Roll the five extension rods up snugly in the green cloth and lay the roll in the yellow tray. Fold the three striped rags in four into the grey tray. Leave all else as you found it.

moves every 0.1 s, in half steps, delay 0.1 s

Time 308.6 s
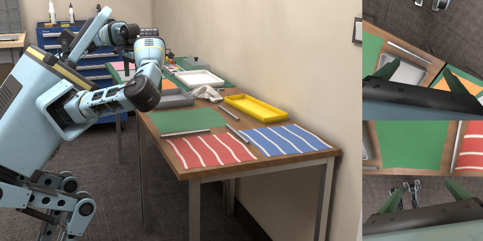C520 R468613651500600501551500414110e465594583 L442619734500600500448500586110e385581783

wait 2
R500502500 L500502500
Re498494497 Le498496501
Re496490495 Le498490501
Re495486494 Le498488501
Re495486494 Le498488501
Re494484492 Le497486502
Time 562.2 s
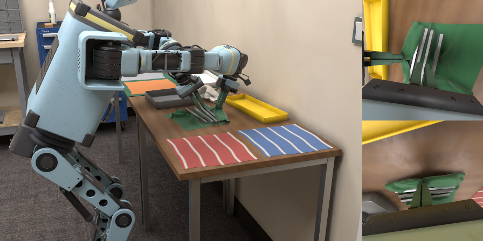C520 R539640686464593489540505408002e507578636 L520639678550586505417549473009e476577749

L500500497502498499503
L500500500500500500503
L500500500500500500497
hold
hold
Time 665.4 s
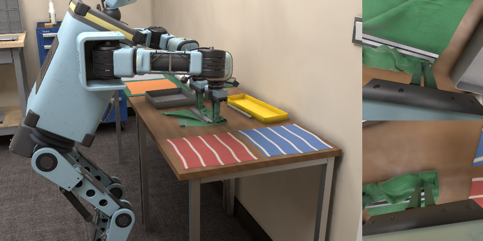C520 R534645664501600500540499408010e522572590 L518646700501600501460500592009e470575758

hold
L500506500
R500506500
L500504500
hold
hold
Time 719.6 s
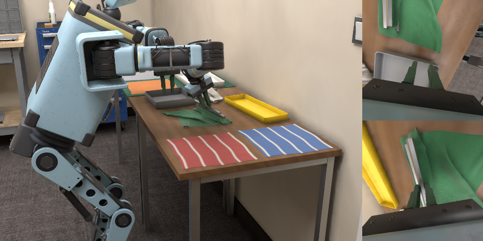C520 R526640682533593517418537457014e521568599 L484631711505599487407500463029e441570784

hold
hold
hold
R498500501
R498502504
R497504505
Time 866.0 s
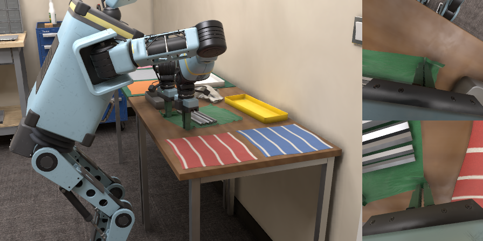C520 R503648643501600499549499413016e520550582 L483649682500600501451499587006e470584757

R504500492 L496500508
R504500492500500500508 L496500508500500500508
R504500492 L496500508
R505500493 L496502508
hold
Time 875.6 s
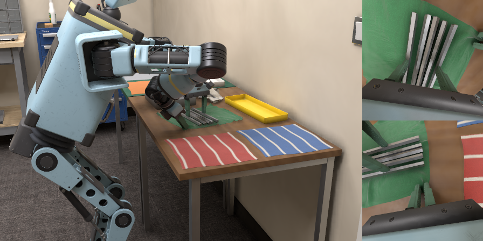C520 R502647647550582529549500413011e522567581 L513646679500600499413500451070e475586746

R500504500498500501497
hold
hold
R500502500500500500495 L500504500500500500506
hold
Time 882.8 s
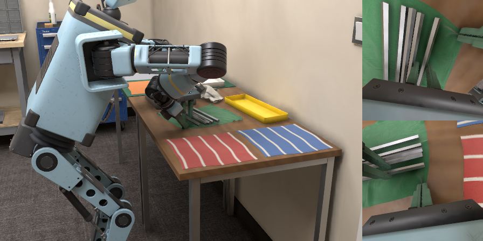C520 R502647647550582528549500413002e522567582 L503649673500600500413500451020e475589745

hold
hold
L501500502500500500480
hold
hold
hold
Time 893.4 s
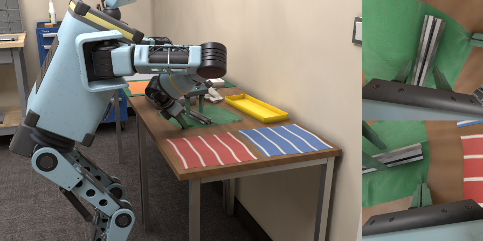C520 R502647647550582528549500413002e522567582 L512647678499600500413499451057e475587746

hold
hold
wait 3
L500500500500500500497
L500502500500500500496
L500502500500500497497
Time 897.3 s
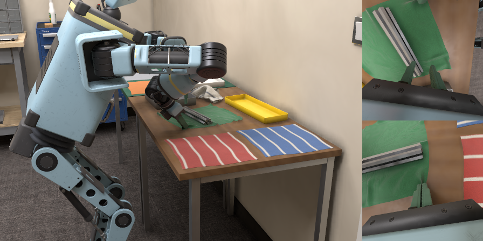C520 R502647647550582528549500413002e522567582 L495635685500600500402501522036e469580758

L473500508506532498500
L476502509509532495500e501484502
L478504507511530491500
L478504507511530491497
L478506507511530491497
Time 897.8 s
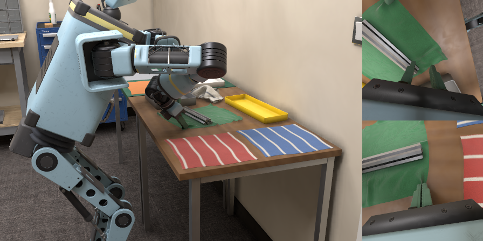C520 R502647647550582528549500413002e522567582 L489636687507600506413503549034e469577759

L478508507513530490500
L479510506513530490500
L479510506511530491500
L481510505511532491500
L481512502513532490500
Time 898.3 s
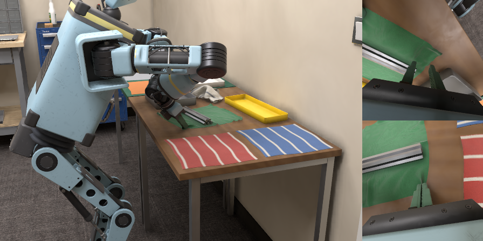C520 R502647647550582528549500413002e522567582 L483638689518597513431503572033e470576758

L483512501513530490500
L484512500511528489500
L486514498512524486500
L488514497514516482500
L489518499516508478500e529496449
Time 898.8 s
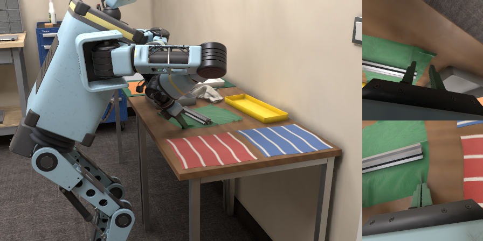C520 R502647647550582528549500413002e522567582 L479642688534592519450501587033e473577753

L492520499517502474500e537488433
L494520499516500472500e536488426
L494518499514500476500e530492425
L494516499511500481500e523496439
L497512500507500487500e514500453
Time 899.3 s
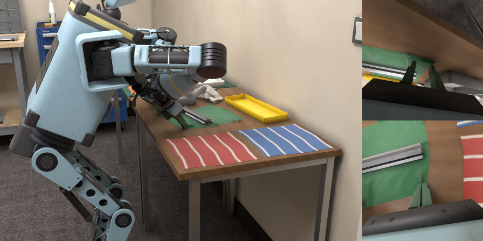C520 R502647647550582528549500413002e522567582 L477647688554579530451500587033e482575735

Le506500478
L500502500500500497497
hold
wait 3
L500502500
L500504497501500502503
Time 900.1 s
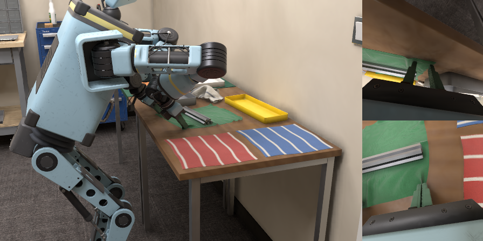C520 R502647647550582528549500413002e522567582 L477648688556577531451500587030e482575732

L499506496
L498506497500500500500
L499506498500500500492
hold
L500504497498500501490
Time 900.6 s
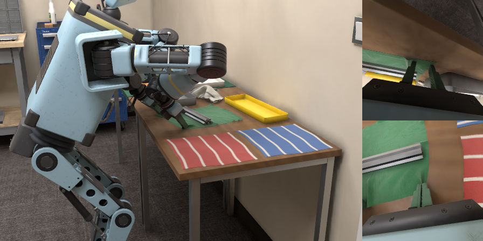C520 R502647647550582528549500413002e522567582 L477648688557576532451500587026e483576731

L500504497
L502504496498500501494
hold
L502506496500500503495
L502504496
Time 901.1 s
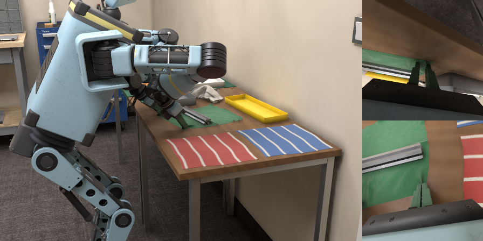C520 R502647647550582528549500413002e522567582 L477648687557576532451500587010e483576731

L502504496498500501497
L502504496
L502504496500500500495
L502504496
L502504496
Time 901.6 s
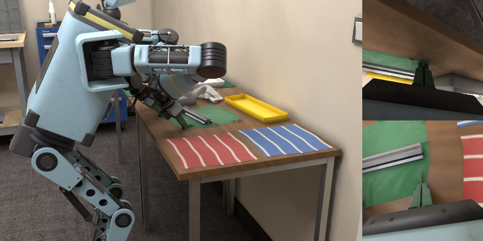C520 R502647647550582528549500413002e522567582 L478648686556576532451500587002e483576730

hold
hold
hold
R504496502498500504500 L502500499497502505500e499488508
R505490503495500509500 L506496501493502511500e497470515
R508484504493500513500 L510488503491500515500
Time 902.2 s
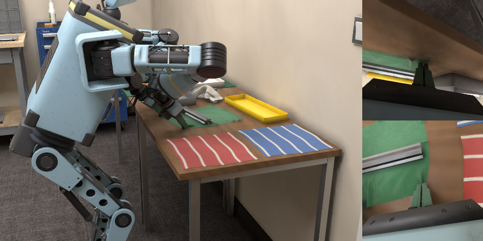C520 R503647647549583527549500413002e522565581 L478648686555578530451500587002e483573731

R509482505491500517500 L510484503489500519500
R509484505488500520500 L508484504487500523500
R509486505487500523500 L509484505487500525500
R509486505487500523500 L512486506485500527500
R511488504487500523500 L512486506485500527500
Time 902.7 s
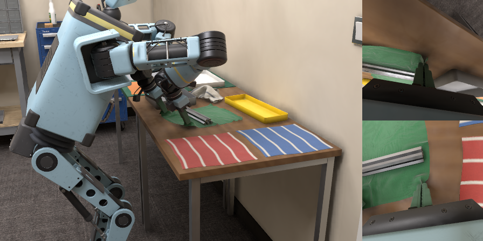C520 R505643649533592518549500413002e521555579 L481644687538590521451500587002e478565746

R509488505486500524500 L509486505485500527500
R509488505487500525500 L509486505486500524500
R509488505489500524500 L511486507486500524500
R511488504487500523500 L512486506485500527500
R511486504486500524500e498486514 L512484506485500527500
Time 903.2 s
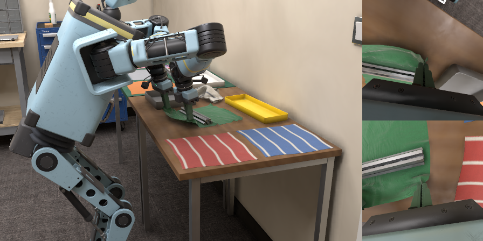C520 R508639650512599507549500413002e520551580 L483640689516598508451500587002e470562758

R512486506486500524500e501492517 L513484507485500527500e480498526
R511488507487500523500 L513484507487500525500e483496521
R512486506487500523500 L515484506486500524500e485500520
R511494504486500524500 L512492506484502525500e490512513
R512492506486500524500 L513490507485500527500
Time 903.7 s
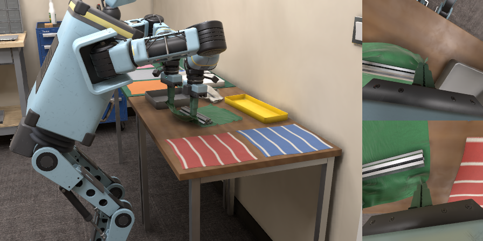C520 R511636651490599495549500413002e520552584 L487636690492599494451501587002e466563764

R512492509487500523500 L515490509487500525500
R511496507487500523500 L515494509487500525500
R513496507487502523500 L515494509485500527500
R513496507487500523500 L513496507485500527500
R513496507487500523500 L515496509486500524500
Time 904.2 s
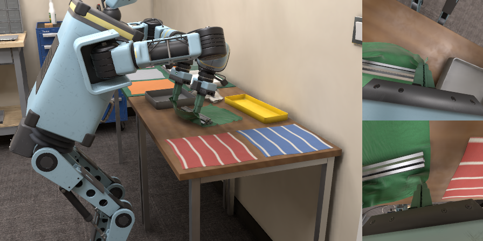C520 R514634653469593483549500413002e521557592 L491634692468593481451501587002e465568765

R513496507487500523500 L516496508486500524500
R512496506488500520500 L513496507489500524500
R512496506489500519500 L513496507489500521500
R509498505491500515500 L509496505492500516500
R507498505493500511500 L507498505494500512500
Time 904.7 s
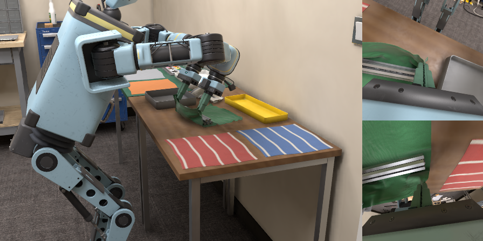C520 R517633655451583473549500413002e521563601 L495633695449581470450501587002e467574762

hold
L502500499
hold
hold
hold
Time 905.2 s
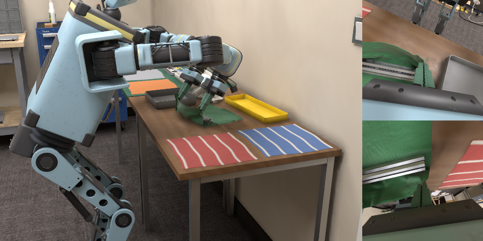C520 R518633656449581471549500413002e521564603 L495632695446579469451500587002e468574762

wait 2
R502500496498500504500 L500500503498500501500
R505502493497500505500e498498507 L499498506498500504500
R507502492497500505500e499502508 L501498507
R508500494497500505500 L501498507500502503500
hold
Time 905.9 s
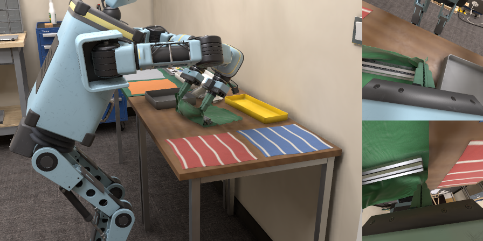C520 R519633654446578469549500413002e521565604 L495632696445577469451500587002e467574762

hold
hold
hold
hold
R497500500 L499500498 B501500500
R492500496 L493500498 B504500500
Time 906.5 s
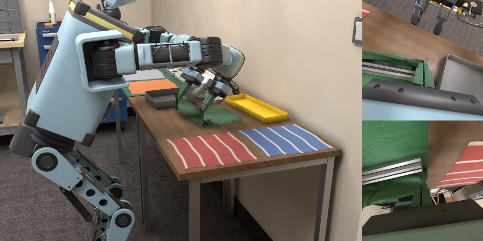C520 R519633654445578469549500413002e521565604 L495632696444577469451500587002e468574762

R486500495 L485500497 B507500500
R481500495 L481502495 B510500500
R477500493 L477502493 B512500500
R475500491 L474500493 B514500500
R475500494 L475500494e491492512 B514500500
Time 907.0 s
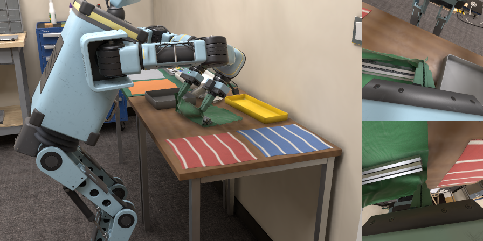C520 R519633654445578469549500413002e526564602 L495632696444577469451500587002e471575766

R478500494 L478500494 B512500500
R481500495 L481500495 B510500500
R483498495 L485498494 B507500500
L490500497
L497500500
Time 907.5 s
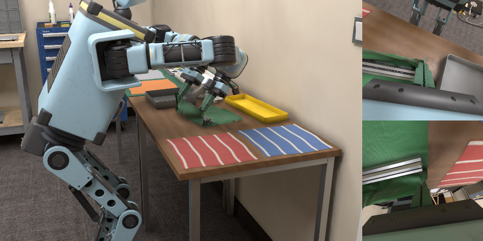C520 R519633654445578469549500413002e531564601 L495632696444577469451500587002e474574769

hold
hold
hold
hold
R503500500498500504500 L503500500498500504500
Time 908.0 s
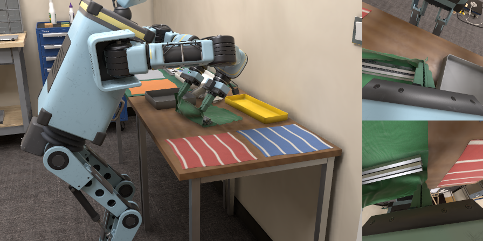C520 R519633654445578469549500413002e531564601 L495632696444577469451500587002e474574768

R505500503496500508500 L507500502495500509500
R511500507493500511500 L512502506491500515500
R515502509491500515500 L516504508490500520500
R519508511491500517500 L519508511489500524500
R521510511489500519500 L523512510485500527500
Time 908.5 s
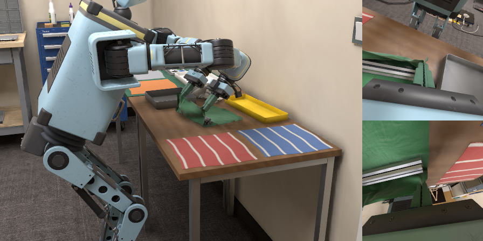C520 R522633656437569465549500413002e530569608 L498633698433565463451500587002e476579765

R521512511489500519500 L524518511486498524500
R520514510491498517500 L523520513489500521500
R516516508493498513500e481526550 L519516511491500517500
R512512506493500508500e483514544 L515514506494500512500
R505506503e490504523 L508508504497500505500
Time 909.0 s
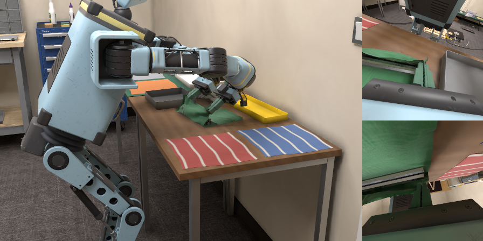C520 R527637658428556459549500413002e526578621 L504637701423547457451500587002e480587757

R501502502
hold
R500500500500500500500 L500502500
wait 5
R503502500502500499500 L501502502
R504506502 L505506503
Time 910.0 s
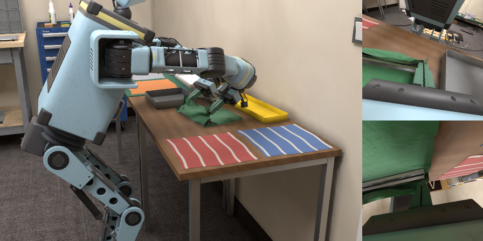C520 R527637658428556459549500413002e525578622 L504638701423547456451500587002e480588756

R508508504502500496500 L509512505
R509510505503500495500 L509514505500500503500
R508508504503500495500 L508512504
R505508503502500496500 L507508502
L504504502
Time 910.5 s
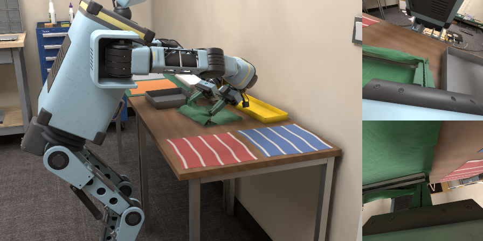C520 R529639659430560461549500413002e525578623 L506641702423546456451500587002e482590753

hold
hold
hold
hold
hold
R504500492500500500513 L498500507500500500512
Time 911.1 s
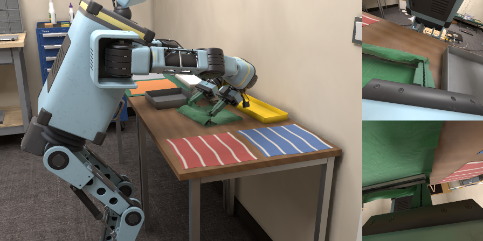C520 R529639660430560461549500413002e525578623 L507641702423546456451500587002e482590753

R510502487502500499521 L495500514500502500524
R517500489503500495500 L506498523502502496500
R520498497506500488505 L519498528505500491507
R525496503509500483500 L525496526508498484500
R528496506512500480500 L525496519509500483500
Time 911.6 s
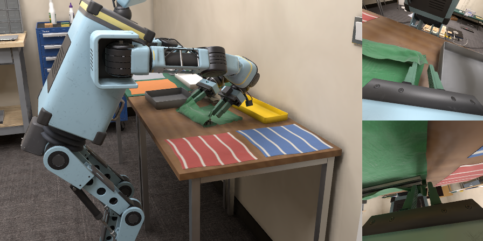C520 R534639658435567464549500413027e526575620 L509640708426552458451500587027e481587755

R527494509511500479500 L527492515511500481500
R526494510511500479503 L526492510512500480503
R524492511512500480500 L520492510511500479500e503468513
R523492513512500480500 L517492509510500480500
R520492512511500481500 L513492507509500483500
